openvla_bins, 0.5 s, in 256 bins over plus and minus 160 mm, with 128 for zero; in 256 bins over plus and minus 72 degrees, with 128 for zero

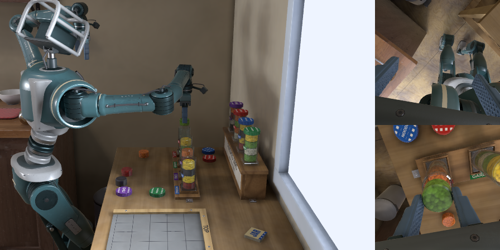R -13 -28 1975, -1 95 31, 5 31 -95, 43. L -493 -327 2111, -2 95 31, 52 27 -81, 110. Base. Camera 761, 2 -95 -31

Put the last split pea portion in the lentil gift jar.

127 143 133 128 128 128 94 128 128 128 128 128 128 255 128 128 128
